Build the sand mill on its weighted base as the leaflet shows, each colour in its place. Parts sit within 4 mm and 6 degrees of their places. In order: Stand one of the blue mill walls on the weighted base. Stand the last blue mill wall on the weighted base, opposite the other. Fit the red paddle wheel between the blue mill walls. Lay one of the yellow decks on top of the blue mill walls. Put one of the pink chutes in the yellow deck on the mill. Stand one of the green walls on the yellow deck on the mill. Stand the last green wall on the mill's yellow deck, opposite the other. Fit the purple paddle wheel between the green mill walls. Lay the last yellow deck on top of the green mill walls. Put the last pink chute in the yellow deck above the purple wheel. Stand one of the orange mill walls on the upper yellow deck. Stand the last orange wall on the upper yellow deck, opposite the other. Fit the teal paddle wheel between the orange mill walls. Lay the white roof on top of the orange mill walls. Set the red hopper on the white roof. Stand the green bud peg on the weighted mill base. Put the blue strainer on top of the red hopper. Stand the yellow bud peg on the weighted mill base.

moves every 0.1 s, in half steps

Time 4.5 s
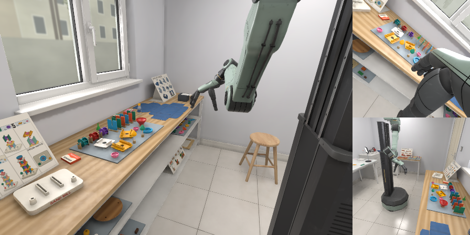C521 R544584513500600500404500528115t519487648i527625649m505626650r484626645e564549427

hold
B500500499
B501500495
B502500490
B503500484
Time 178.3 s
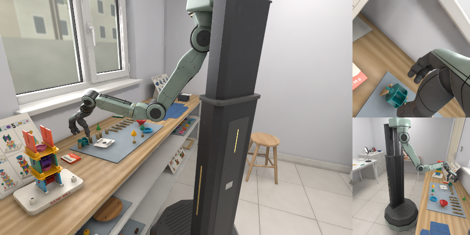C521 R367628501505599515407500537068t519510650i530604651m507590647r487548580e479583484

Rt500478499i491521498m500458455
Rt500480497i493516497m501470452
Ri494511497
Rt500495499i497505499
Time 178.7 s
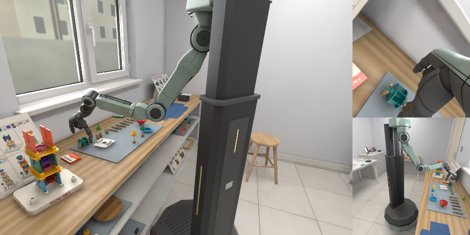C521 R367628501505599515407500537081t519488647i520624648m508552596r487548580e479583484

R500500500m500499493
Rm500500495
hold
R500500500t500508501i500497501
R500502500t500511501i500494501
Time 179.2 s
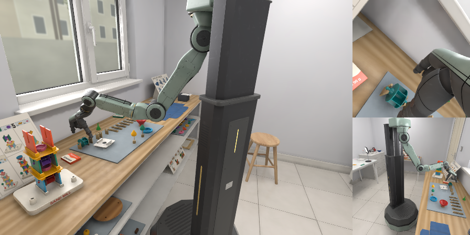C521 R367628501505599515407500537079t519489648i519623649m508552590r487548580e479583484

R500504500t500512501i500491501
R500506500t500510500i500490500
R502506501t500510500i500490500
R502504501t500511500i500490500
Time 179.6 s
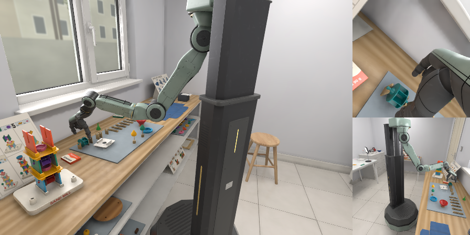C521 R367629501505599515407500537058t519504649i520610650m508552590r487548580e479583484

R502504501t500505500i500490500
R500504500t500504500i500496500
R500504500t500503500i500496500
R500504500t500503500i500497500
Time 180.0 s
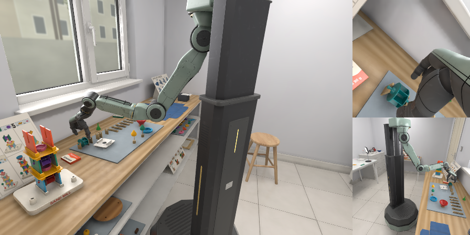C521 R367630502505599515407500537047t520511649i520602650m508552590r487548580e479583484

R502510501t500500499i500499500
R502516501t500505500i500494500m500500498r500500499
R500522500t500502500i500499500m500500499r500500501
R500524500t500506500i500495499m500500499r500500499
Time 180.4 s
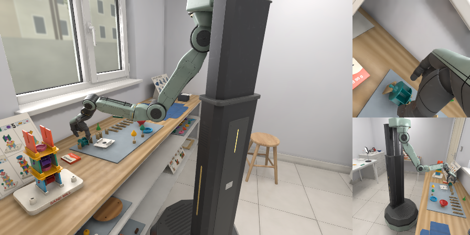C521 R367633502506599515407500537041t520514649i520597650m508552589r487548579e480583484

R500526500t500499500i500502500m500500501r500500501
R500526500
R500526500
R500524500
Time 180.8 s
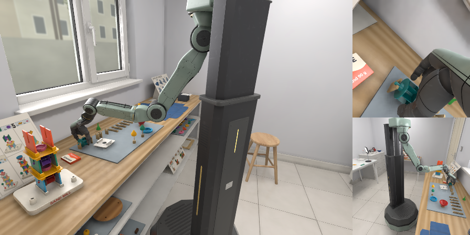C521 R367639502506599515407500537042t520514649i520598650m508552590r487548580e480583484

R500516500
R500506500
hold
hold
Rt500504500i500497500
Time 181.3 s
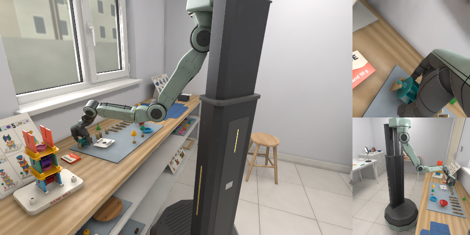C521 R367641502505599515407500537042t520514649i520598650m508552590r487548580e480583484

Rt500505500i500495500
Rt500505500
Rt500504500i500495500
Rt500504500i500495500
